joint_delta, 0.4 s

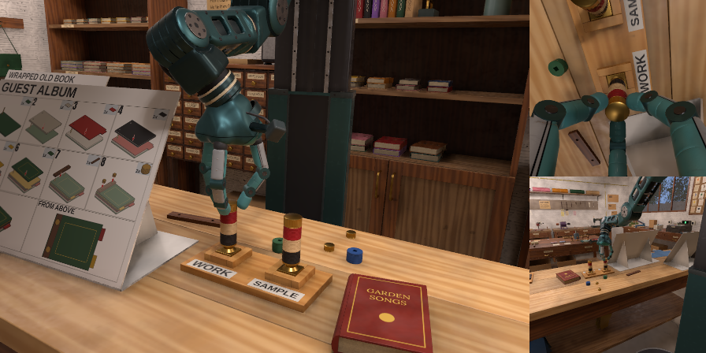R joints 8 37 47 31 -110 53, 526 -11 108, 0 -1 -100, 54 -84 1, 24, tips 0 -21 153, 17 10 153, -18 10 153. Torso joints 839. Base. Camera 1108 205 320, -93 -26 -27, -27 96 3

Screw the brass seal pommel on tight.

R502495507509508520482t500511496i489494494m513492494 B500500500
